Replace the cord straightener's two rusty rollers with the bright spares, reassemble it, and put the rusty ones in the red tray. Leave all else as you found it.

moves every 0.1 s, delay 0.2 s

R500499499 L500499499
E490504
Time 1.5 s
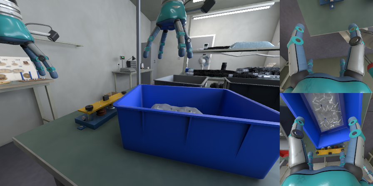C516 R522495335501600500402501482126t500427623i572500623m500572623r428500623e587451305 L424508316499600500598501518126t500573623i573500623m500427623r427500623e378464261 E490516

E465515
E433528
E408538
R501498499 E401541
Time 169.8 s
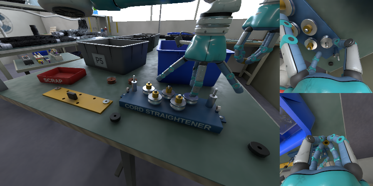C532 R581521330500600500506500400010t500488622i511500622m500512623r487500622e605466262 L536535311500600499537501593043t500528623i596500609m500472623r404500609e464483318 E522532

R459494469 L454489518
R456497473 L452496518
R453498479 L452498518
R450500486 L452499519
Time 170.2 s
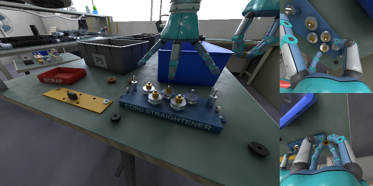C532 R565515317500600500506500400010t500488622i511500622m500512623r487500622e609461259 L520526318500600499537501593043t500528623i596500609m500472623r404500609e450478323 E522532

R452508492 L452499519
R457518495e475508515 L453499518
R469528497e481513511 L453498518
R481533498e486518508 L452498519
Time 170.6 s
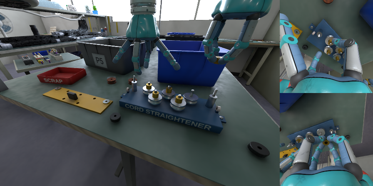C532 R545517312500600500506500400010t500488622i511500622m500512623r487500622e601462264 L499526326501600499537501593043t500528623i596500609m500472623r404500609e429478325 E522532

R492530498e495518503 L452499519
R497520499 L453499519
R499511499 L456499516
L462497515
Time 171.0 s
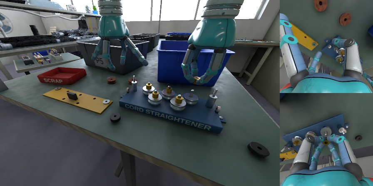C532 R538530311500600500506500400010t500488622i511500622m500512623r487500622e595468268 L479526334500600499537501593043t500528623i596500609m500472623r404500609e410476322 E522532

L471498511
L479499508
L489499504
hold
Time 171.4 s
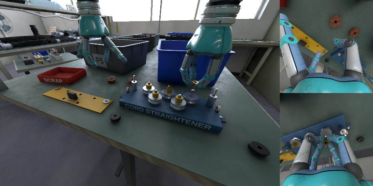C532 R537532311500600500506500400010t500488622i511500622m500512623r487500622e595470268 L464526340500600499537501593043t500528623i596500609m500472623r404500609e397473316 E522532

hold
hold
R500501499
R500504500
R500505500
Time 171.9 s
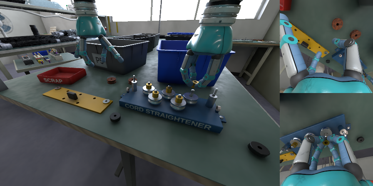C532 R537532311500600500506500400010t500488622i511500622m500512623r487500622e595470268 L463526341500600499537501593043t500528623i596500609m500472623r404500609e395473315 E522532

R500504499
R500503499
R500503499
R500503499
